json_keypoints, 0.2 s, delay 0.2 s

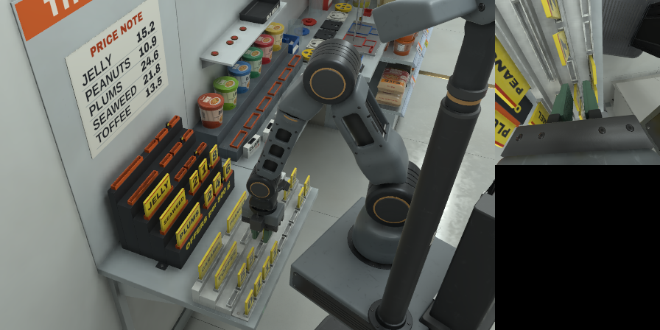R 326 121 905, 0 0 -100, -95 -32 -1, 20. Base. Camera -229 786 1897, 51 -56 -66, -74 -67 0
{"arm": {"points": [325.6, 121.0, 1025.4, 345.0, 127.7, 905.5, 307.4, 115.1, 905.3]}, "base": [0.0, 0.0, 0.000]}

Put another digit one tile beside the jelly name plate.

{"arm": {"points": [296.5, 106.7, 1004.8, 316.4, 113.4, 885.0, 278.8, 100.6, 884.6]}}
